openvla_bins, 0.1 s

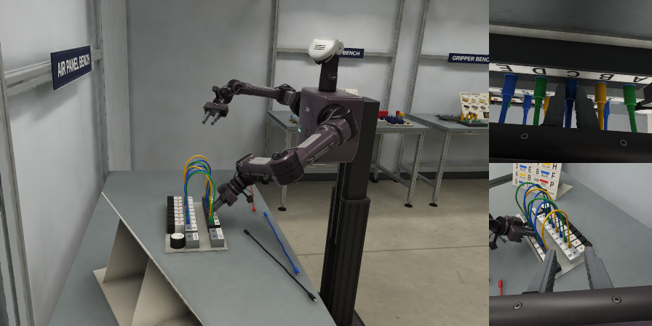R -168 -193 1922, -32 68 -66, -94 -15 31, 33. L -137 191 1656, -73 68 7, 19 30 -93, 12. Base. Camera 742, 5 -95 -30

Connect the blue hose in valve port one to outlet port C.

127 128 128 128 128 128 77 128 127 128 128 128 128 0 128 128 128
